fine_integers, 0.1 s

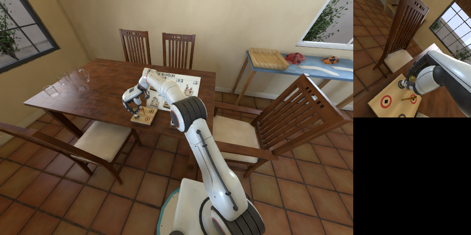R 524 615 879, 2 8 -100, -35 94 6, 10, tips 22 49 177, 34 78 178, 9 81 178, -15 58 89, -30 57 80. Camera 17 178 1487, 64 16 -76, 24 -97 0
52381,61533,87918,-5442,30561,1112,986,2217,4859,17659,3394,7828,17810,906,8122,17809,-1450,5758,8885,-3035,5650,8001

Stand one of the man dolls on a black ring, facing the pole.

52408,61510,87281,-5438,30558,1108,0,2247,5157,17581,3368,7717,17777,926,7793,17717,-1470,5775,8885,-2969,5651,7970
